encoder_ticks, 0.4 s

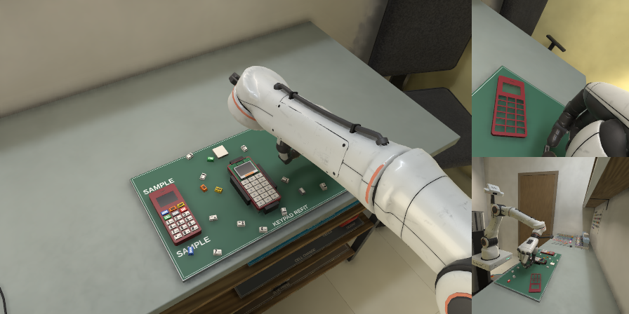R joints 1 21 88 -70 92 77, 638 -161 42, 0 -7 -100, -6 -100 7, 0, tips 24 51 155, 26 81 157, 9 62 94, -14 58 84, -31 58 76. Torso joints 331. Base. Camera 262 267 688, 53 -35 -77, -50 -86 5
2059,2285,3049,1255,3099,2927,0,24,51,155,26,81,157,9,62,94,-14,58,84,-31,58,76,331,0,0,2048

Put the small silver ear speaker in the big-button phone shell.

1962,2365,2911,1207,3262,2904,0,24,55,154,27,77,155,9,62,94,-15,59,84,-30,58,76,331,0,0,2048
